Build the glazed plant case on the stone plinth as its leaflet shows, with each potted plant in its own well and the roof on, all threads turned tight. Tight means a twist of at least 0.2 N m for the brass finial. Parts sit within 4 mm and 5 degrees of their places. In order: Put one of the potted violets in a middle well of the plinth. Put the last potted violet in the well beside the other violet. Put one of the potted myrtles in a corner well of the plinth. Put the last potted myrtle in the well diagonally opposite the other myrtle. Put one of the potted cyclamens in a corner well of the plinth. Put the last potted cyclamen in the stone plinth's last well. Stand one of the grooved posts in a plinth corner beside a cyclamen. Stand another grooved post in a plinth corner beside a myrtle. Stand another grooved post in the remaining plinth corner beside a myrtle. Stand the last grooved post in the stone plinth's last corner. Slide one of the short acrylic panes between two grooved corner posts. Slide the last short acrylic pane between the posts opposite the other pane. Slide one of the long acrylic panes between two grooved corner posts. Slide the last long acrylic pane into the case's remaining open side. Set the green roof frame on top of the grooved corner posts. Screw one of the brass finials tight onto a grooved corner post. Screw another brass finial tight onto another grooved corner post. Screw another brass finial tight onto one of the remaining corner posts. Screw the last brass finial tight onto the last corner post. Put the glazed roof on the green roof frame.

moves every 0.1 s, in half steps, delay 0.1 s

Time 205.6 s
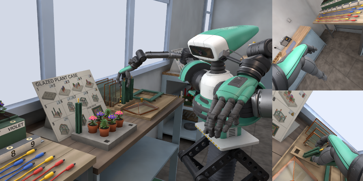C515 R479591636501600500410501543037t515521625i524572625m506573626r490540566l479539559e581543657 L555555402500600500581500559096t515512623i521394624m504394625r487393622l472396602e651543427

Rt500506500i500494500m500494500
Rt500505500i500494500m500494500
Rt500505500i500494500m500494500
Rt500505500i500494500m500494500
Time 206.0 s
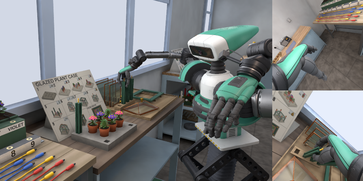C515 R479591636501600500410501543022t515528625i524565626m506565626r490540566l479539559e581543657 L555555402500600500581500559096t515512623i521394624m504394625r487393622l472396602e651543427

Rt500503499i500498499m500498499
Rt500510497i499497498m500497498r500500499l500500499
Rt501516495i499494498m499494497r500500497l501500497
Rt501517495i499493498m499493497
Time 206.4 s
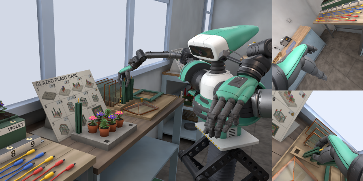C515 R479591636501600500410501543018t515529625i524562625m507563626r490540566l478539559e581543657 L555555402500600500581500559096t515512623i521394624m504394625r487393622l472396602e651543427

Ri499491497m499491496r500500497l501501497
Rr500500497
Rt502516495i498492498l500500498
Rm500492497r500500497l500500498
